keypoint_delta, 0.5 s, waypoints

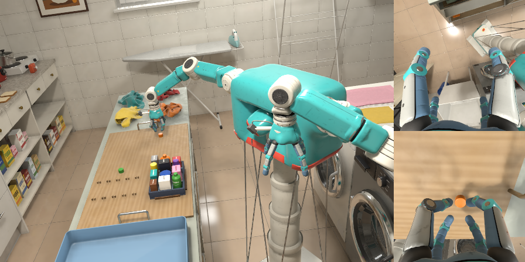R -335 928 1801, 1 100 -1, 69 0 73, 37, tips 0 -25 123, 25 0 123, 0 25 123, -25 0 123. L 181 574 829, 0 100 0, -55 0 83, 126, tips 0 73 123, 73 0 123, 0 -73 123, -73 0 123. Base. Camera 996, -6 47 88, 99 12 0

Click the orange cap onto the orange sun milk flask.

R501514501500500499500500499t500500500i500500500m500499500 L500500500 B500500500
